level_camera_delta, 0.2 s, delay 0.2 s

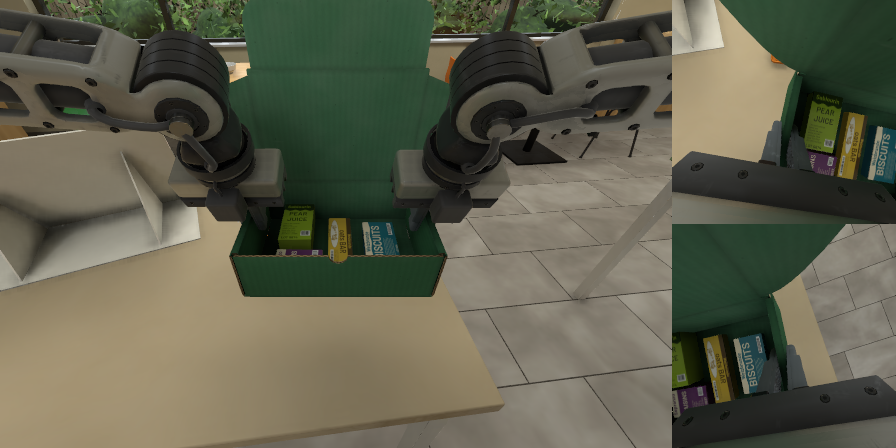R 120 256 311, 0 93 38, 100 0 0, 9. L -115 256 313, 0 93 37, 100 0 0, 9. Base. Head 0 40. Camera 1239, 0 64 77, 100 0 0

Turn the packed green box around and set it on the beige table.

R498499499500500500491 L499499499500500500491 B501500482
